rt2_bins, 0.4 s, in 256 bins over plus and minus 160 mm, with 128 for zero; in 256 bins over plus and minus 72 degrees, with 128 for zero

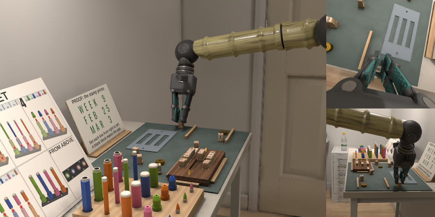R 904 -5 829, -28 32 -90, 77 64 0, 14. Camera -220 688 1236, 84 -47 -27, -49 -87 -3

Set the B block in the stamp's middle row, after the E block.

0 107 138 162 128 128 128 228
